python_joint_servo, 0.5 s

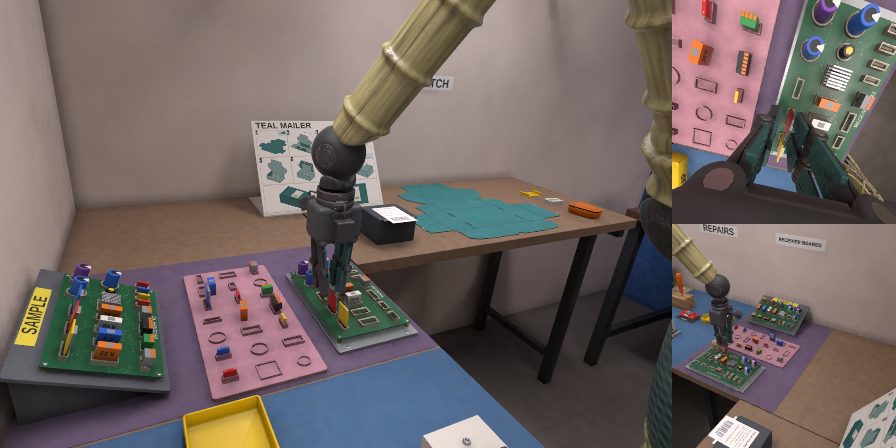R joints 149 -10 -14 119 28 -35 35, 635 -284 81, 1 0 -100, -91 -41 -1, 19. Torso joints 541. Base. Camera 650 370 448, -3 -93 -37, -100 1 6
arm.servo_j([2.607, -0.173, -0.253, 2.083, 0.486, -0.613, 0.605])
arm.gripper.move(0.019)
torso.move(0.541)
base.move(0.000, 0.000, 0.000)

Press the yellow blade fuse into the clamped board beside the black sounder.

arm.servo_j([2.514, -0.198, -0.241, 1.941, 0.493, -0.664, 0.662])
